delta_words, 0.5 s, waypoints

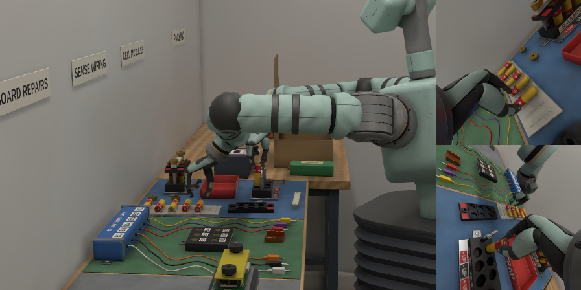R 104 490 2023, 1 100 0, -84 1 -55, 7, tips 13 25 104, 14 51 105, 5 38 52. L -62 535 1883, 0 100 0, 99 0 -12, 16, tips 12 -20 104, 13 -59 105, 6 -36 63. Base. Camera 588, 0 21 98, 100 2 0

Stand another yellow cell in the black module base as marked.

R left 1 down 15 near 1 tipaway 1 close 7t502511497i501490497m500500500 L left 1 down 33 away 7 tipaway 0 close 7t501495499i501506500m499500500 B500500500
